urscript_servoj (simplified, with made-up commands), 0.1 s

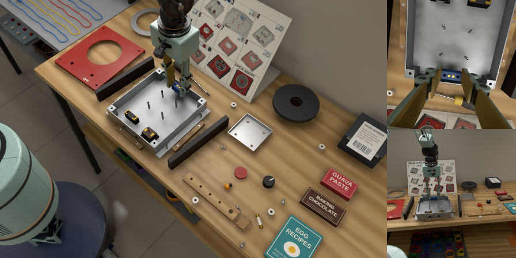R joints 73 30 119 0 32 -24, 216 -617 66, -1 1 -100, 75 66 0, 47. Torso joints 75. Base. Camera -534 -585 947, 54 -6 -84, -12 -99 0
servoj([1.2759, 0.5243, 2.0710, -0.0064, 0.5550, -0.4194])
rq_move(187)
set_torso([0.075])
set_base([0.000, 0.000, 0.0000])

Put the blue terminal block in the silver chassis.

servoj([1.2764, 0.5232, 2.0738, -0.0064, 0.5498, -0.4193])
rq_move(199)
set_base([0.000, 0.000, 0.0005])
